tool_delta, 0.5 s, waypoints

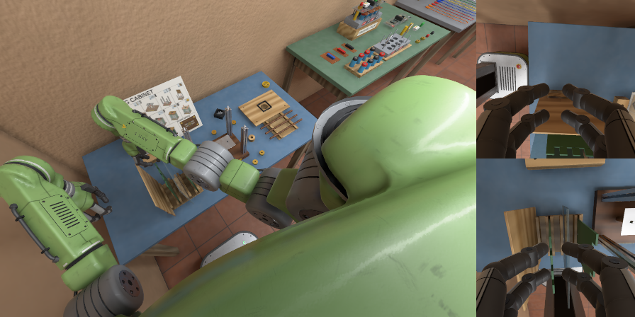R -333 639 346, 2 100 0, 83 -2 56, 15, tips 18 -16 147, 18 15 146, -18 15 146, -18 -15 146. L -447 613 148, 0 100 0, -60 0 80, 15, tips 18 15 147, 18 -16 147, -18 -15 146, -18 15 146. Base. Camera 1668, 0 88 47, 100 0 0

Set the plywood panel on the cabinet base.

R520429512500501500499t500501500i500500500m500500500r500500500 L500500500500500500501t500500500i500500500m500500500r500500500 B500500500
